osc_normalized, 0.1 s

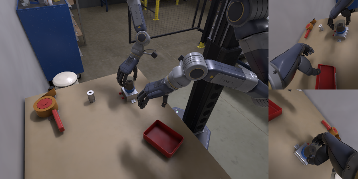R 440 -12 887, 0 0 -100, 90 44 0, 61, tips 15 9 124, 21 85 126, 4 84 125, -12 85 122, -27 87 109. L 417 237 966, 0 0 -100, -87 50 0, 69, tips 15 -5 125, 21 -89 126, 4 -89 125, -12 -90 122, -27 -88 110. Base. Camera 648 656 1471, -25 -70 -67, -94 33 1

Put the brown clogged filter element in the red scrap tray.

[-0.002, -0.006, 0.001, -0.004, 0.004, -0.315, -0.26, 0.000, 0.000, 0.000, 0.000, 0.000, 0.000, 0.000, 0.000, 0.000, 0.000, 0.000, 0.000, 0.000, 0.000, 0.000, 0.000, 0.000, 0.000, 0.000, 0.000, 0.000, -0.45, 0.000, 0.000, 0.000, 0.000, 0.000, 0.000, 0.000, 0.000, 0.000, 0.000, 0.000, 0.000, 0.000, 0.000, 0.000, 0.000, 0.000, 0.000]
